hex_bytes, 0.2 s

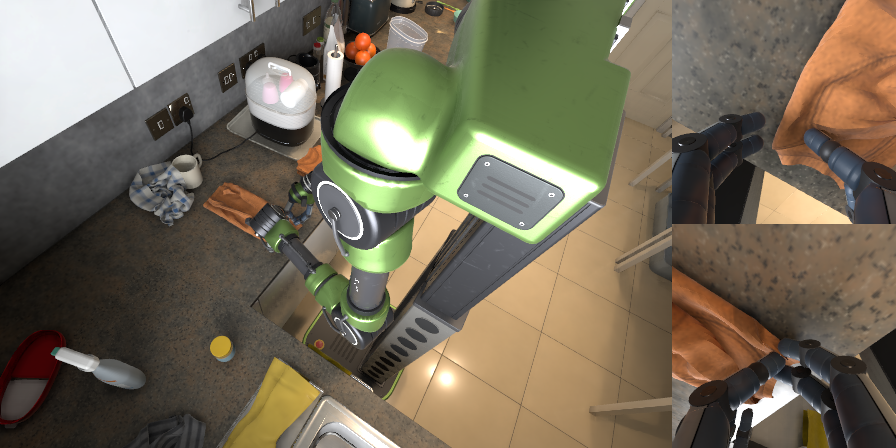R -48 968 629, -15 96 -23, 98 17 10, 0, tips 0 -7 144, 12 4 146, -12 -4 144. L -109 966 542, 0 100 0, 3 0 100, 35, tips 0 27 145, 12 -25 146, -12 -26 147. Base. Camera 1903, 7 84 54, 100 -9 0

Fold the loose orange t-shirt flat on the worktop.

800800800800800800FF98008008008008008008008008007F480D83C800800800B9F800800800800800800800800800800800800
